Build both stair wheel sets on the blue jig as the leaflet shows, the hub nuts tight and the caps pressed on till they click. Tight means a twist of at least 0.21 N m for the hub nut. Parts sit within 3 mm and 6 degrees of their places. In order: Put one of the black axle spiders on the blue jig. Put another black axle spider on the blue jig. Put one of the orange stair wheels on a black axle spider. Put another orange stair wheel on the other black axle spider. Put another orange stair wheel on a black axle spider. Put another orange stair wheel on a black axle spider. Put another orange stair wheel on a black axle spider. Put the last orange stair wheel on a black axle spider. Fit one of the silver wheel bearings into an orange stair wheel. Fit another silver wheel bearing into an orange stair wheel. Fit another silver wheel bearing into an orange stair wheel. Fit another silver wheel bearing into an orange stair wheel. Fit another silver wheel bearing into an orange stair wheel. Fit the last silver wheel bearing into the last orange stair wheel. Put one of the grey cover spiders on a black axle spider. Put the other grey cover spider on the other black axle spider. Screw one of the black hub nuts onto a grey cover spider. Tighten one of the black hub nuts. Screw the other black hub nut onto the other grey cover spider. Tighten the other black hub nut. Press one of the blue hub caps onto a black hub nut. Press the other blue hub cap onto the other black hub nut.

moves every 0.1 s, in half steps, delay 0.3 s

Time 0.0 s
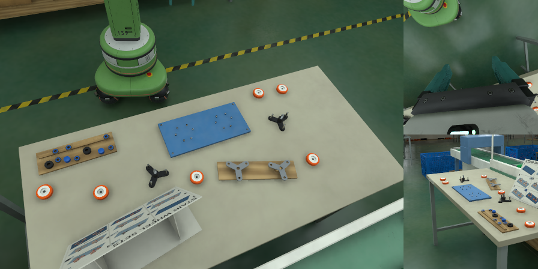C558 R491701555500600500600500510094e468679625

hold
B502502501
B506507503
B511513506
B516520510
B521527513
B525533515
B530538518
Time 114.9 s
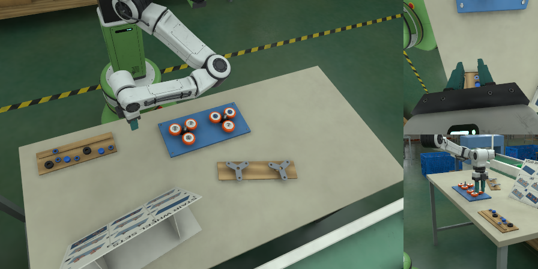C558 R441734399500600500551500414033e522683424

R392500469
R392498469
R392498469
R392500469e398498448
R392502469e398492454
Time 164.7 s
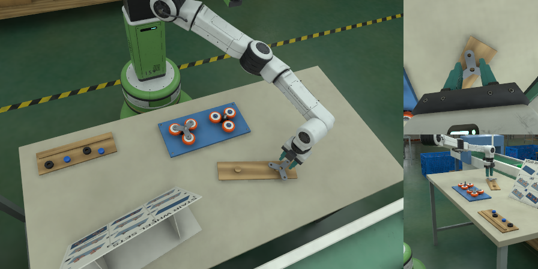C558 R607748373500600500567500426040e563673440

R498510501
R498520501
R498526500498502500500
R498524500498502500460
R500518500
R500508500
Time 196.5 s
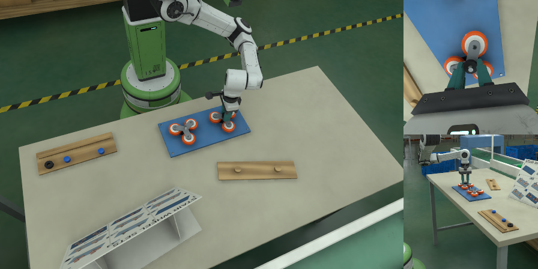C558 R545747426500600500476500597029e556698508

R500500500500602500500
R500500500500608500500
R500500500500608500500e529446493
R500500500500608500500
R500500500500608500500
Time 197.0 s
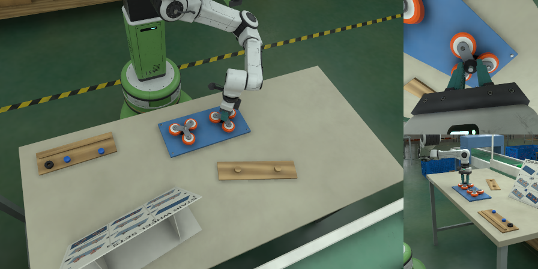C558 R545747426500600500553500585029e562687507

R500500500500610500500
R500500500500610500500e517454488
R500500500500608500500
R500500500500608500500
R500500500500608500500e514456485
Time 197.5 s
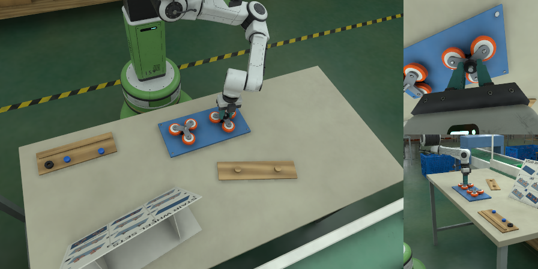C558 R545747426500600500600500502029e568674505

R500500500500608500500
R500500500500610500500e506478491
R500500500500610500500e502494500
R500500500500608500500e502494500
R500500500500608500500e500502502
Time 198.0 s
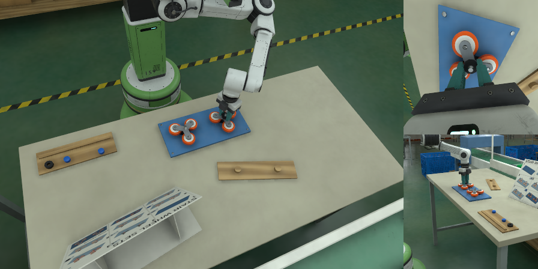C558 R545748426500600500557500418029e571665501

R500500500500610500500
R500500500500610500500e500502502
R500500500500608500500e500502502
R500500500500608500500e497512503
R500500500500610500500e500500500
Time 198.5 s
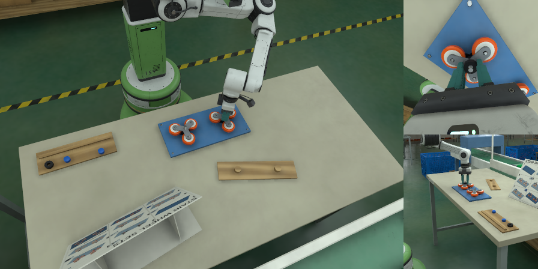C558 R545748427500600500462500407029e571664501

R500500500500608500500e501496496
R500500500500598500500e501492494
R500500500500582500500e500498498
R500500500500550500500
hold
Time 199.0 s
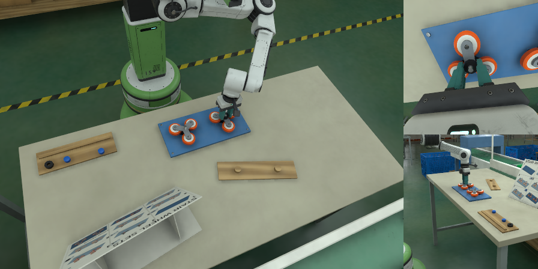C558 R545748427500600500403500478029e571664501

hold
hold
R500500500500500500515
R500500500500500500511
hold
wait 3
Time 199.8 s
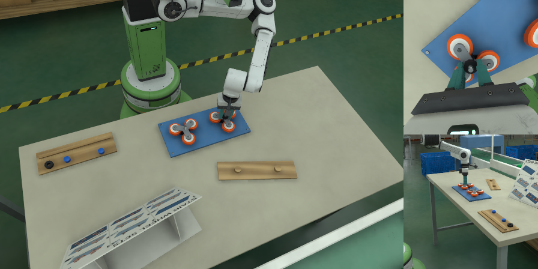C558 R545748427500600500400500500029e571663501

R500500500500482500500
R500500500500452500500
R500500500500424500500
R500500500500406500500
R500498500500396498500
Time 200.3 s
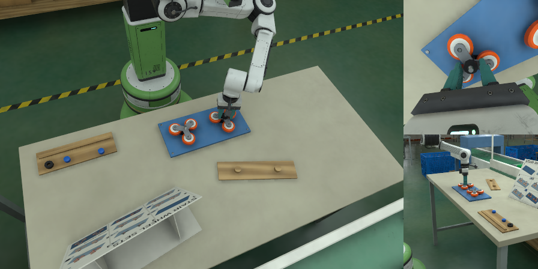C558 R545748426500600500400500490040e571665501

R498500500500394500500
R498500500500394500500
R500500500500394500500
R500498500500394500500
R500498500500394500500
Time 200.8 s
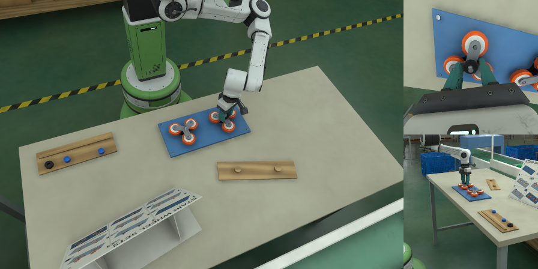C558 R545748426500600500444500417040e567676505

R500500502500394500500
R500500500502394499500
R500500500502394500500
R500500500500394500500
R500500500500394500500
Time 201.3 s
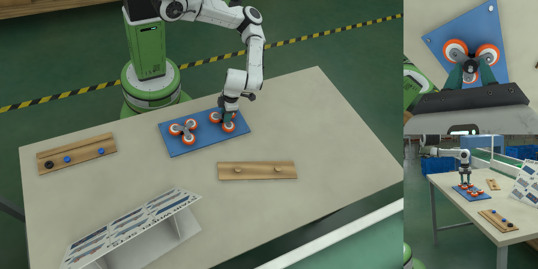C558 R545748427500600500537500407040e562688508

R498500500500394500500e482530500
R500500500500394498500e494510499
R500498502500394498500e499502498
R500498500500394500500e502496499
R500500500500394502500e500498498
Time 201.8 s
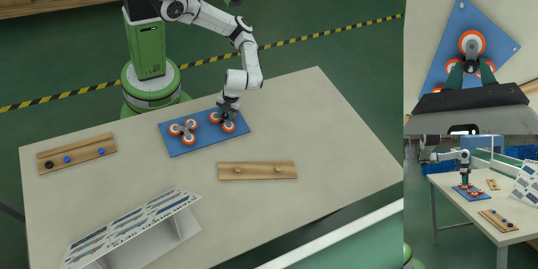C558 R545748426500600500597500478040e556697508

R500500500500394500500e500502500
R498500500500394500500e502498499
R498498500500400500500e500500500
R500500500500410500500e502498500
R500500500500434500500
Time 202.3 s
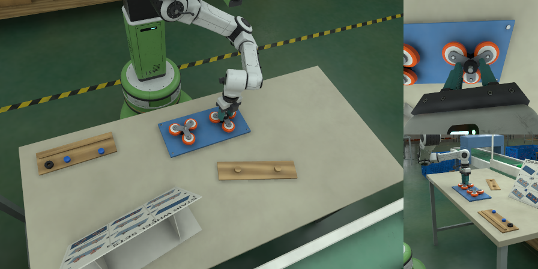C558 R545748426500600500567500574040e556697508

R500500500500468500500
hold
hold
R500498500500500500460
hold
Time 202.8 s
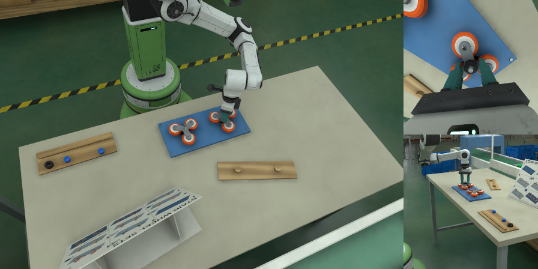C558 R545748426500600500525500597040e556698508

hold
R500500500
hold
hold
hold
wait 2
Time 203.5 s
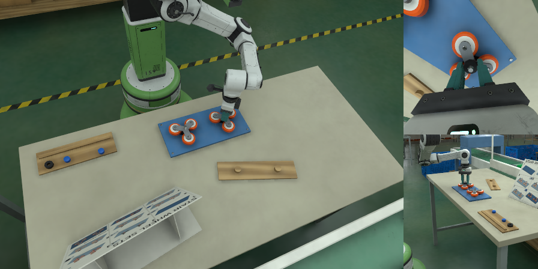C558 R545748426500600500525500597031e556698508

hold
R500500500500534500500e514478501
R500500500500570500500
R500500500500594500500
R500500500500604500500
R500500500500608500500e528444495
R500500500500610500500
R500500500500610500500
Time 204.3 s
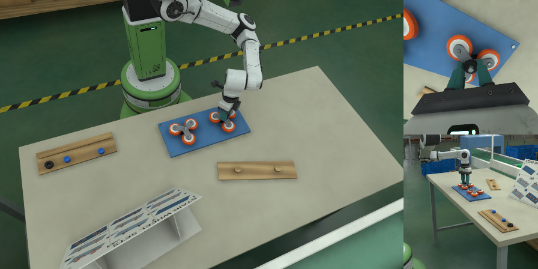C558 R545748426500600500576500564031e561689508

R500500500500610500500
R500500500500610500500
R500500500500610500500
R500500500500610500500e518450484
R500502500500612500500
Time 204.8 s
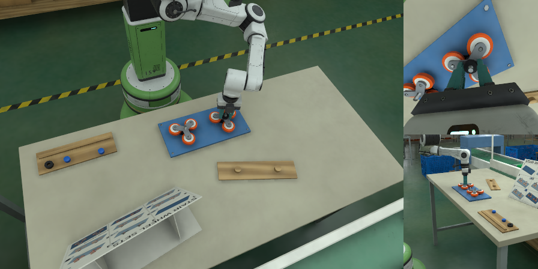C558 R545748426500600500598500480031e567676505

R500502500500612500500
R500502500500610498500
R500502500500610498500e504488493
R500502500500608500500
R500502500500600500500e501498502
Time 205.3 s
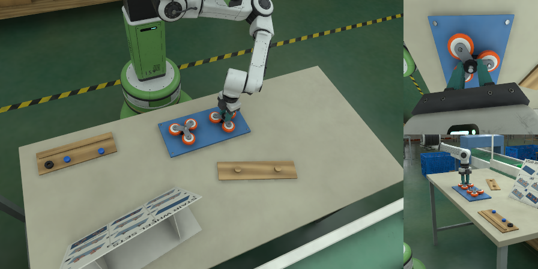C558 R545748426500600500536500407031e571665501

R500502500500584500500e497512503
R500500500500552500500
R500500500
hold
R500500500500502500500
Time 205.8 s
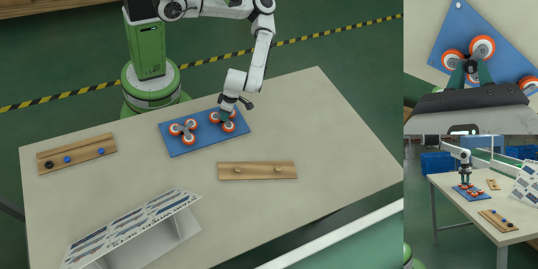C558 R545748427500600500453500412032e571665501

hold
hold
R500500500500522500500
R500500500500540500500
R498500500500530500500
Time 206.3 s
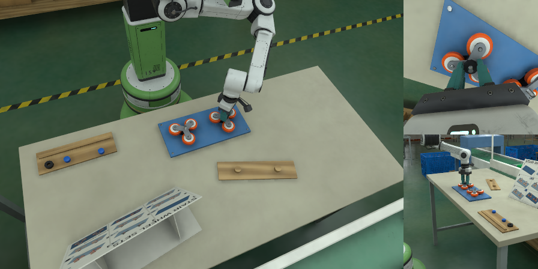C558 R545748426500600500449500414031e571665501

R498500500500512500500
hold
R500500500
hold
R500500500500500500515
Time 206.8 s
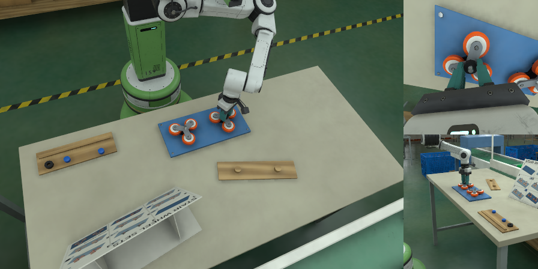C558 R545748426500600500434500425029e571663500

R500500500500500500509
hold
hold
hold
hold
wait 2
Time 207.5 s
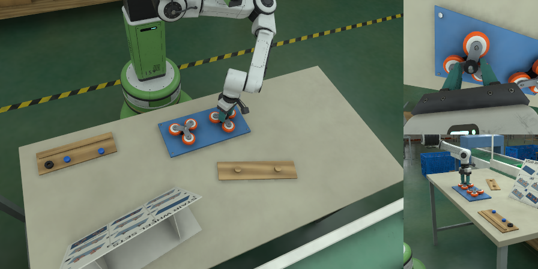C558 R545748426500600500434500425043e571663500

R500488500500500500505e498506508
R498468500e495512513
R481450495500494500500e498508508
R454442485500486500500
R426450475500480500500
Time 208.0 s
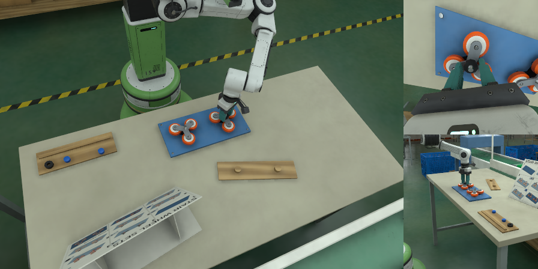C558 R545745426500600500434500425038e571664502

R405468468500476500500
R394484463500474500500
R392494463500474500500
R391498465500472500500e490526376
R392500463500470500500e483522370
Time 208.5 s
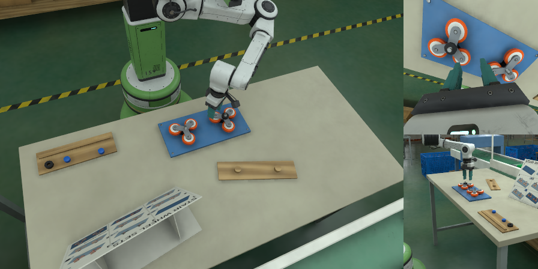C558 R526735419500600500448500414043e573667487

R392500463500470500500
R392500463500470500500
R392500463500468500500
R392500463500466502500
R391500465500466502500
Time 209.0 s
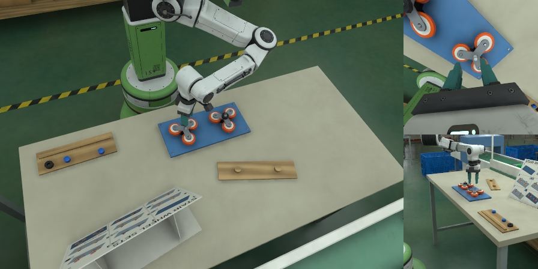C558 R497734409501600500472500404043e567676453

R391500465500466500500
R391500465500466500500e414514396
R392500463500466500500e411504404
R392498463500466500500e410490408
R391500465500466502500e407484417
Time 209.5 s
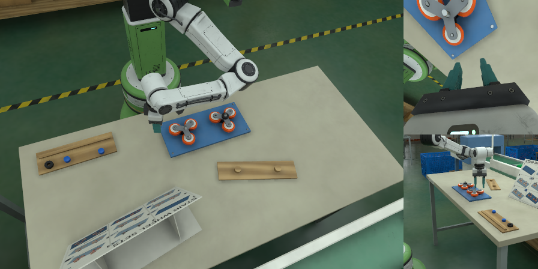C558 R469735399500600500503500400043e547685424

R394498463498466501500e404488429
R394498463498466500500
R392500463500466500500
R392500463500466502500
R394500463498466501500
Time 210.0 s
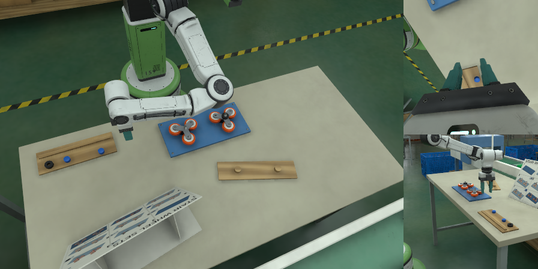C558 R441734389501600500534500406043e521683403

R394500463498468501500e396494472
R392500463498470500500e395486476
R392498461498470500500e393482482
R392500461500470502500e393484490
R394502461500470502500
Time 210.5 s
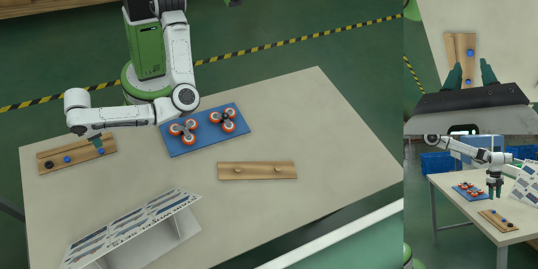C558 R412735379501600501560500420043e493683394

R394506461498472501500
R394514461498474501500
R404530464498474501500
R419550470498476501500
R444560478498482501500
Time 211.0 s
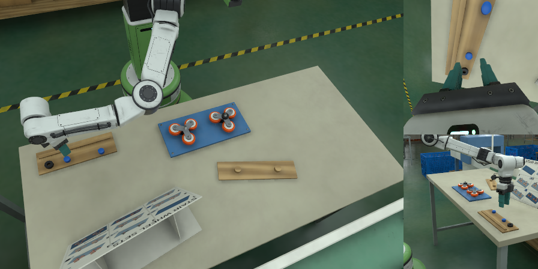C558 R384736369501600501579500438043e462679394

R472558487498490501500
R492542492498496501500
R501522494
hold
R502502499500500500500
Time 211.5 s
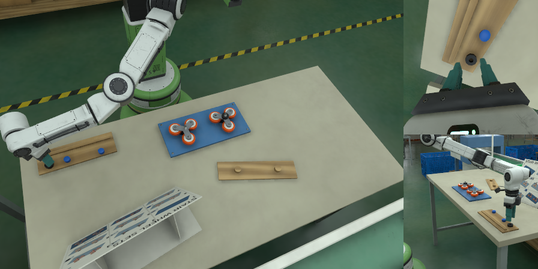C558 R371749365500600500587500450043e445680400

hold
hold
hold
R500512500
R500524500
R500532502
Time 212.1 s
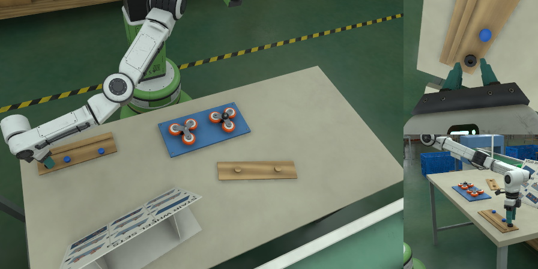C558 R371750364500600500587500450043e445681400

R500528502500500500460
R500518502500500500460
R500508500500500500460
hold
hold
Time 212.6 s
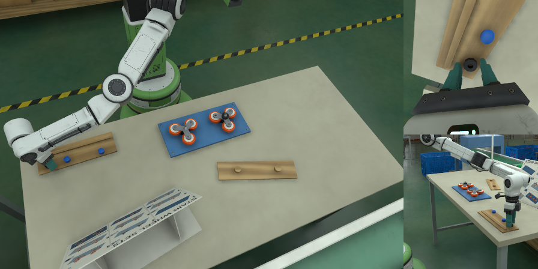C558 R371757365500600500587500450043e443683402

R500498500500500500465
hold
hold
hold
hold
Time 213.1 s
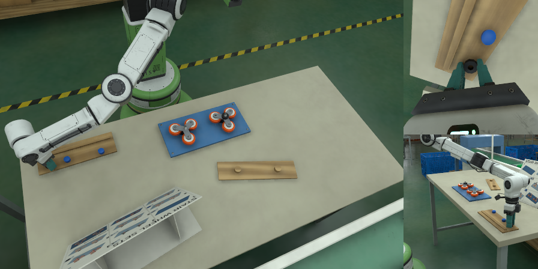C558 R371757364500600501587500450031e443683402

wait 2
R502478500498498500500
R502452500498492500500
R506424501500480500500
R513406505502468500500
R531398510500460500500e551472469
R550400516500454500500e566476467
R568416523502450500500e581488471
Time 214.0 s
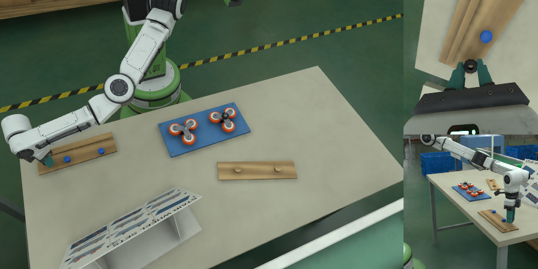C558 R372746365500600500591500459031e448680398

R586434527502448499500
R600456531502446499500
R605472534502444499500e606508489
R609486535502440499500e614486489
R611494536502440499500e619474492
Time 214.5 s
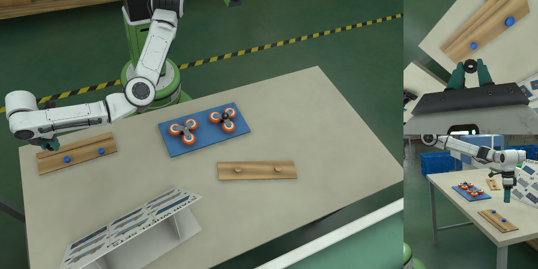C558 R388724370500600499600500501031e470678392

R610500538502440500500e617478502
R610502538502438500500e616484512
R611500536502438499500e613484520
R611502536502438499500e611486527
R610500538502438499500e608500539
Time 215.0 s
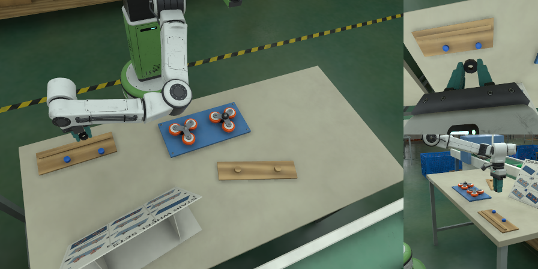C558 R417721380499600499585501552031e501674392

R610500538502438500500e607512551
R611500536502438500500e604518561
R611500536502438500500e603498565
R611500536502440499500e606484572
R611500536502442499500e601490583
